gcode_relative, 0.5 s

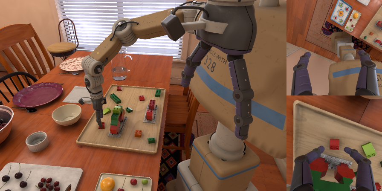R 426 -414 54, 0 0 -100, -24 -97 0, 53, tips 0 -35 146, 0 35 147. L 280 162 513, 0 0 -100, 0 -100 0, 126, tips 0 75 146, 0 -74 147. Base. Camera 468 371 695, -28 -79 -55, -94 34 -1

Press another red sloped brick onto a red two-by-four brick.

T1 G91 G1 X0.1 Y-0.6 Z-13.4 A0.0 B0.0 C0.0 S44.0
T1 M100 (thumb) 0.0 5.0 0.0
T1 M100 (index) 0.0 -5.1 0.0
